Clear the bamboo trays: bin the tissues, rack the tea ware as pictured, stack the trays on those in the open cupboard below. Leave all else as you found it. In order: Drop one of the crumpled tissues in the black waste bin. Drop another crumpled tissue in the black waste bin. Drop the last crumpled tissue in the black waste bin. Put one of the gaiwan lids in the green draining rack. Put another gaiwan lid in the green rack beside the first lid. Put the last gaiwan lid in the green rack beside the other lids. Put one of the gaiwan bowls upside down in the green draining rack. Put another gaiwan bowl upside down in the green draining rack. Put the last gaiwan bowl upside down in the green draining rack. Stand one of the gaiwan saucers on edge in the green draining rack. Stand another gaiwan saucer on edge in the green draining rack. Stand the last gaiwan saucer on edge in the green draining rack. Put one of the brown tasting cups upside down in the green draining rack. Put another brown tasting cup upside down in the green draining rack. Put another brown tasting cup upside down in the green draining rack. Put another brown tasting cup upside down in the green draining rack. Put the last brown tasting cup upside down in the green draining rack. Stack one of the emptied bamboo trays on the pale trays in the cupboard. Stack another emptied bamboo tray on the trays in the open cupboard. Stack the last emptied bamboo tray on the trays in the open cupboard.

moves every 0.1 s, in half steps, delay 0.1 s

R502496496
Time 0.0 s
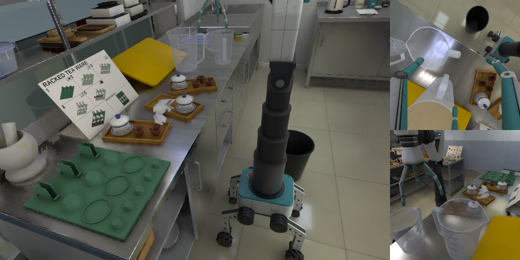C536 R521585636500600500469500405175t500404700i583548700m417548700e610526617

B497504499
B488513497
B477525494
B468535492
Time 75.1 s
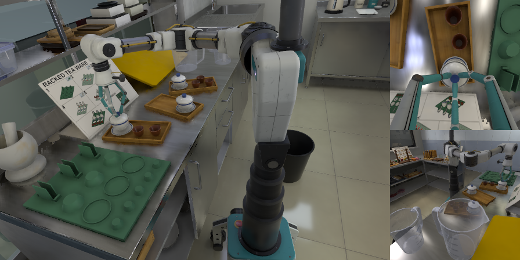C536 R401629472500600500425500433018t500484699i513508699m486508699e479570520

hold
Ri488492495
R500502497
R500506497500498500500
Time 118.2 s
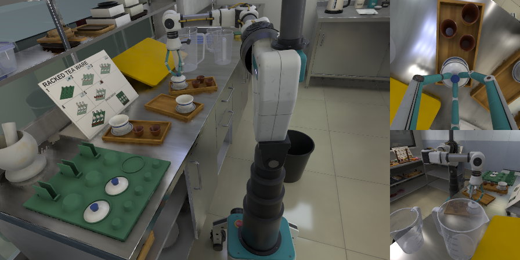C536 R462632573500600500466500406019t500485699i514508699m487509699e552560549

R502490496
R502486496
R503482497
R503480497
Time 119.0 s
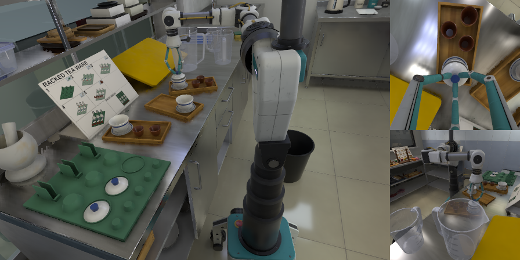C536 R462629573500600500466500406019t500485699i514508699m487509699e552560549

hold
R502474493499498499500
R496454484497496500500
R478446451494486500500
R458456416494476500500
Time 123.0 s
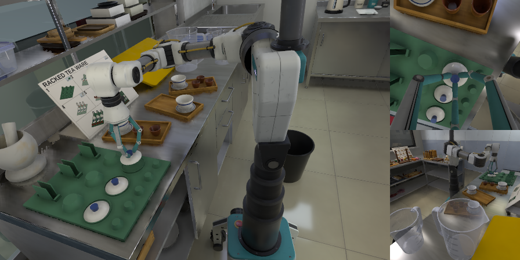C536 R427635412500600499588499453018t500485699i514507699m487508699e462578496

R500550500
R500548500
R501540499
R501528499
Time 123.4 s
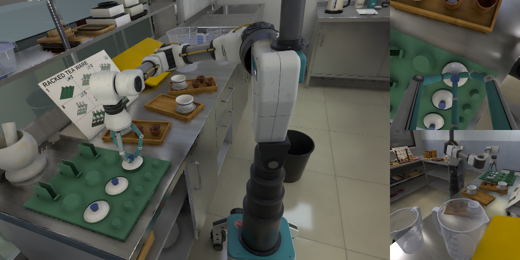C536 R426643413500600500588500453018t500485699i514507699m487508699e463581496

R501516499i492495497m509492496
Rt500506498i494497498m507494497
Rt500502499i498499499m502498499
Rt500499500i501500500m499500500
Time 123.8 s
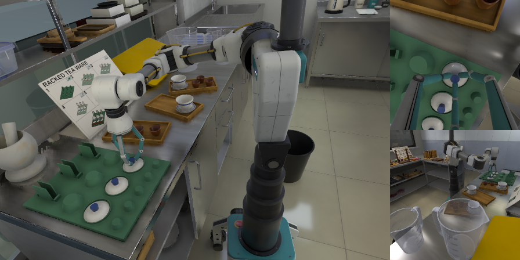C536 R426645413500600500588500453018t500484699i514508699m487508699e464583496

Rt500498500i501501500m499501500
Rt500498500i502501500m498501500
Rt500497500i502501500m498501500
Rt500494500i505503500m495503500
Rt500491500i507505500m490506500
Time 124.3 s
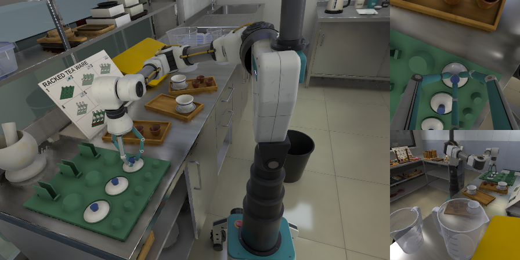C536 R426646413500600500588500453023t500482699i516509699m485509699e464584496

hold
Rm496502500
Ri502501501m500500501
hold
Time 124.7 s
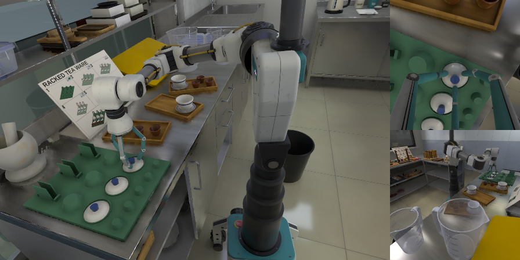C536 R426646413500600500588500453042t500473699i524514699m476514699e464584496

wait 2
R500478497
R500456497t500497501i502501500m497501500
R497428503499500499500t500491501i507504500m493504500
R494412514493500498500t500486500i512507500m488507500
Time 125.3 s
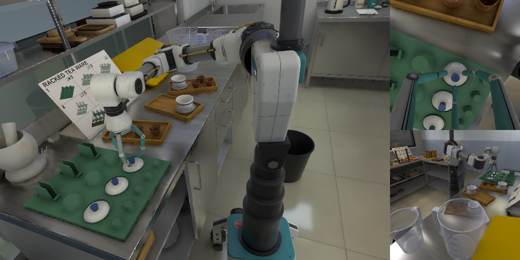C536 R426642413500600500588500453045t500471700i525515700m475514700e464582496

R476414550476502498500t500484500i515508500m486508500
R461428590456504498500t500483500i515509500m485509500
R449444623441508496500t500483500i515509500m485509500
R445456639432510496500m489506500
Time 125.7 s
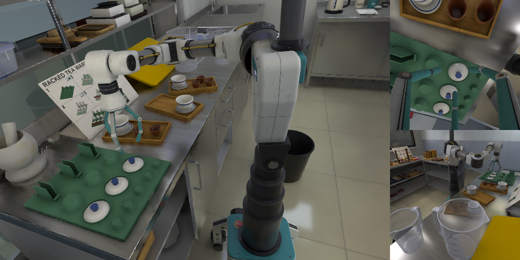C536 R422629421501599485588492453085t500450700i542525700m458524700e467578504

R447464642429512498500e620518620
R450472642431514503500
R454478640431516506500
R459484639432518507500
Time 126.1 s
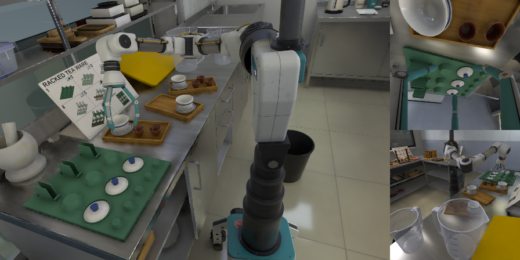C536 R413623442500585447584472454103t500442700i550529700m450529700e487581525

R462492639433520508500
R466500635435520510500
R473506625440522513500e565530524
R481510610446522513500e551530515
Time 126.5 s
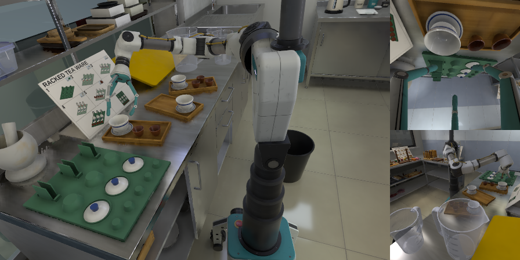C536 R405620463489558419581458459103t500442700i550529700m450529700e503586535

R488510586457518510500e537524509
R493510559469514508500
R496504531
R500500511
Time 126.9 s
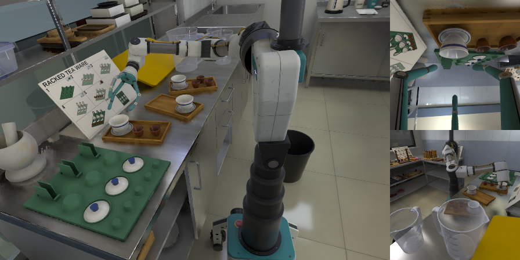C536 R402620477477536410580453461103t500442700i550529700m450529700e510590537

hold
hold
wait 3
R503498494
hold
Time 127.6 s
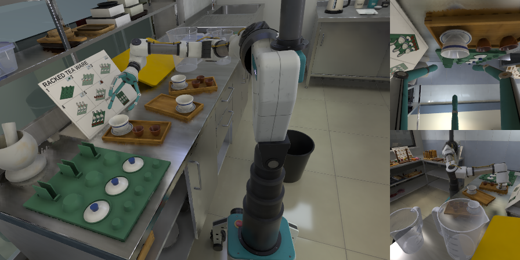C536 R402620478477535409580453462103t500442700i550529700m450529700e511591537

hold
hold
R500518489t500497500i503502500m497502500
R496540479t500492500i508504500m493504500
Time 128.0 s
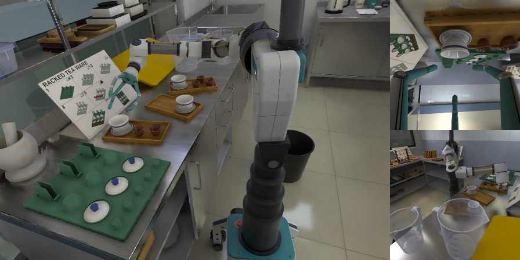C536 R402621478477535409580453462103t500442700i550529700m450529700e511591537

R494562467499500501500
R492566466
R494558467
R496548473
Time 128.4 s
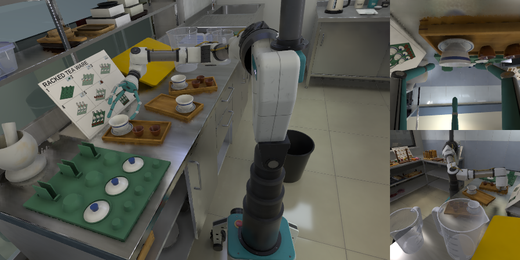C536 R401630473477534409580453462119t500434700i557533700m443533700e510595535

R498528480
R500514489t500502500i499499500m501499500
R502504496t500508500i494496500m506497500
R503504500t500511500i491495500m509495500
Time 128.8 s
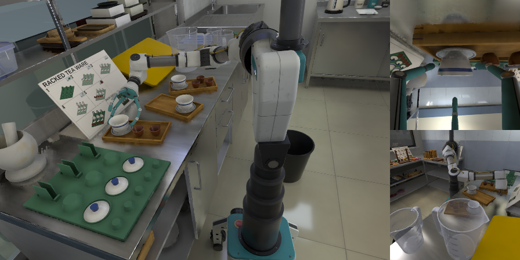C536 R400636471476534409580453462118t500435700i557533700m443532700e509598533

R503504500t500511500i490495500m510495500
R503506500t500511500i490495500m510495500
R503502500t500510500i490494500m510494500
Rt500503499i496498499m504498499
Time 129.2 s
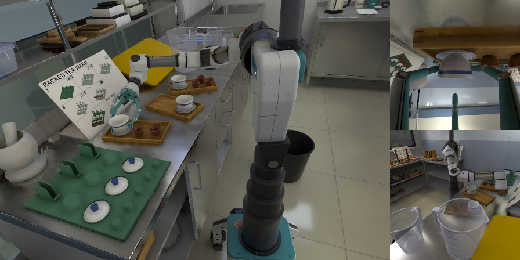C536 R400637471476534409580453462090t500449700i545526700m456526700e509599533

Rt500506499i492494499m507496499
Rt500510498i487491498m510494498
Rt500511499m511494499
Rt500515499i484488498m511494499
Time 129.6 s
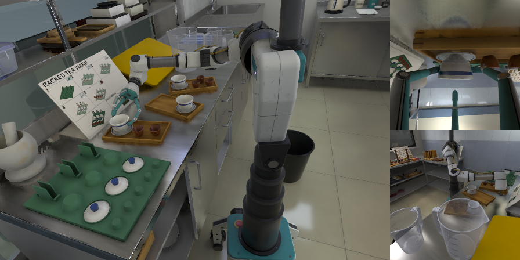C536 R400637471477534409580453462078t500452699i542527699m466520698e509599533

Rt500515499i485485498m507496499
Rt500512499i488485498m502498499
R501496499t500508499i492486499m496502500
Rt500506500i495488500m493504502
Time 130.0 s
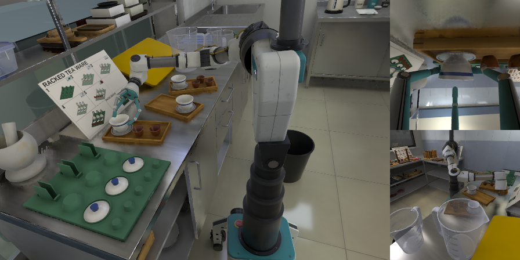C536 R400637471476534409580453462071t500454699i541528699m474515697e509599533

Rt500505500i496489500m492504502
Rt500505500i496492500m494503501
Rt500508500i491490499m499500500
Rt500512499i484487498m507496499
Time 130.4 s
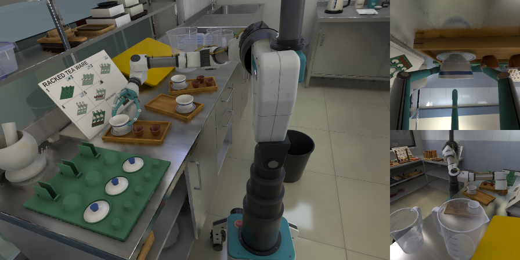C536 R400637471476534409580453462080t500452699i544526700m465520699e509599533

R503496497t500514498i482486497m510495498
R503484497i484487498m507496499e497490503
R503462497t500511499i489486498m501500500
R502434490503502494500
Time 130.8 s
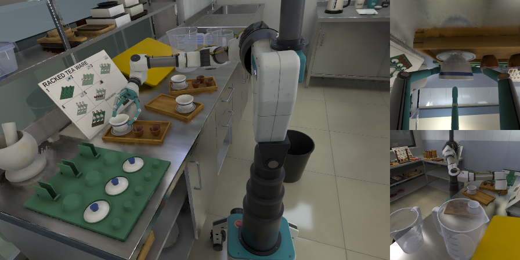C536 R400636471476534409580453462071t500454699i541528700m474515698e509599533

R499412476506502486500m498501500
R494412450512502472500t500511499
R485430420518502455500e439454486
R481454396524502441500e414456468
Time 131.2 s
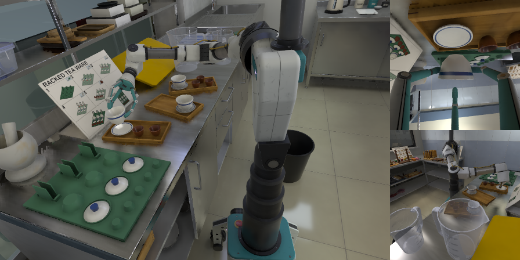C536 R399624467479540411575447459073t500454699i542527700m472516698e508593535

R477470381526506434500e396458452
R479478376528510431500e392462440
R479482376528514431500e391460430
R480486378528518431500e393460420
